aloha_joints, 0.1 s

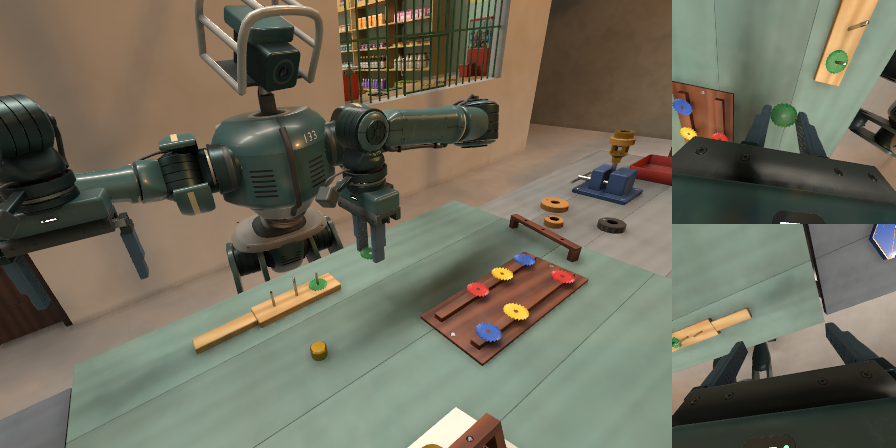R joints 121 75 -91 111 -71 113 -140, 358 -360 166, 1 0 -100, 0 -100 0, 110. L joints 101 23 -83 102 -78 100 -2, 404 46 100, 0 1 -100, -99 -12 -1, 35. Torso joints 262. Base. Camera 833 -189 415, -82 33 -47, 42 90 -10
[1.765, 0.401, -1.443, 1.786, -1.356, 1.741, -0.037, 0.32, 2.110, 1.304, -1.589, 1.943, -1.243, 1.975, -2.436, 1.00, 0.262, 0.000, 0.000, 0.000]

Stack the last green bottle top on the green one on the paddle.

[1.795, 0.266, -1.457, 1.802, -1.321, 1.695, 0.113, 0.27, 2.111, 1.302, -1.588, 1.941, -1.242, 1.977, -2.436, 1.00, 0.261, 0.000, 0.000, 0.000]
